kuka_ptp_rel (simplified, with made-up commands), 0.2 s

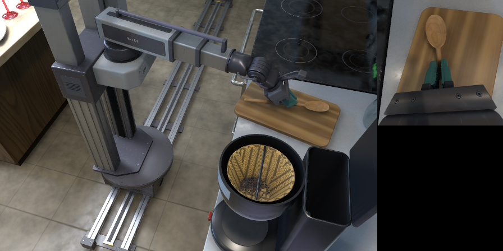R joints 11 80 80 19 -48 153, 728 -90 48, 70 11 -70, 15 -99 0, 10. Torso joints 621. Camera 605 -955 855, -18 62 -76, 96 28 -1

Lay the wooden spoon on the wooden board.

PTP_REL {A1 0.00, A2 0.0, A3 0.0, A4 0.08, A5 0.12, A6 -0.04}
GRIP(0.4)
SET_torso({t1 -4.3})
